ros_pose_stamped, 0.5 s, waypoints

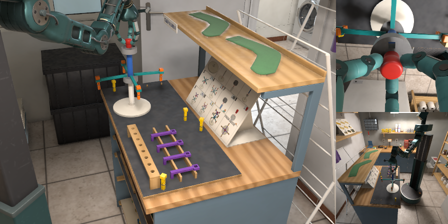R 666 83 348, 0 0 -100, -94 -33 0, 26, tips 0 -23 152, 18 11 152, -18 10 152. Base. Camera -533 -722 834, 77 39 -51, 46 -89 1
pose: {position: {x: 0.6658, y: 0.0833, z: 0.3479}, orientation: {x: -0.817, y: 0.577, z: -0.001, w: 0.001}}
gripper: {position: 0.0261}
thumb: {thumb_x: 0.0000, thumb_y: -0.0226, thumb_z: 0.1519}
index: {index_x: 0.0184, index_y: 0.0106, index_z: 0.1519}
middle: {middle_x: -0.0175, middle_y: 0.0101, middle_z: 0.1516}
base: {forward: 0.0000, left: 0.0000, turn_left: 0.000}

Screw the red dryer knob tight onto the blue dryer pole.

pose: {position: {x: 0.6654, y: 0.0824, z: 0.3469}, orientation: {x: -0.974, y: 0.226, z: -0.001, w: 0.000}}
gripper: {position: 0.0287}
thumb: {thumb_x: 0.0000, thumb_y: -0.0232, thumb_z: 0.1520}
index: {index_x: 0.0196, index_y: 0.0117, index_z: 0.1520}
middle: {middle_x: -0.0183, middle_y: 0.0105, middle_z: 0.1515}
